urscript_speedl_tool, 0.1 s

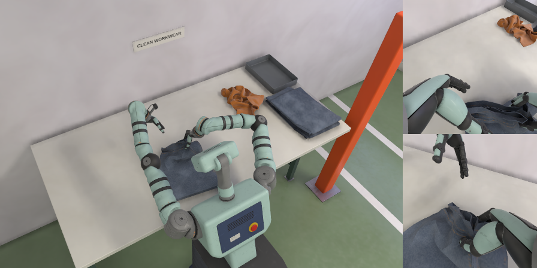R -42 1450 1189, -30 84 -44, -33 35 88, 18, tips 16 32 102, 17 73 108, 3 52 107. L -163 1388 1252, 67 63 -39, 11 -61 -79, 81, tips 12 10 103, 18 -88 105, 3 -89 106. Base. Camera 1554, 2 75 66, 100 -3 0

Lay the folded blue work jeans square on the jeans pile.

speedl(in_tool([-0.001, -0.012, -0.003, 0.00, 0.00, 0.00]), a=5) # right
rq_move(246) # right
set_thumb([0.000, 0.000, 0.000]) # right
set_index([0.000, 0.000, 0.000]) # right
set_middle([0.000, 0.000, 0.000]) # right
speedl(in_tool([0.001, 0.017, 0.008, 0.00, 0.00, 0.00]), a=5) # left
rq_move(0) # left
set_thumb([0.000, 0.000, 0.000]) # left
set_index([0.000, 0.000, 0.000]) # left
set_middle([0.000, 0.000, 0.000]) # left
set_base([0.072, 0.000, 0.00])
